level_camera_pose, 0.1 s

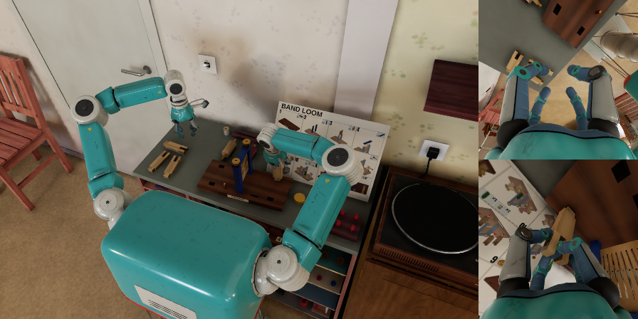R 69 1001 930, 15 95 29, -93 3 37, 29, tips 0 -20 122, -11 0 103, 0 22 121, -6 0 121. L -267 867 996, 0 100 0, 85 0 -53, 42, tips 0 27 123, 27 0 123, 0 -28 123, -28 0 123. Base. Camera 1125, -6 72 69, 100 8 0
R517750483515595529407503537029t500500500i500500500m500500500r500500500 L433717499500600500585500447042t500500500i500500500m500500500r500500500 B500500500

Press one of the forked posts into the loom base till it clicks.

R518752483515595529407503537014t500534474i495500497m502456463r538499455
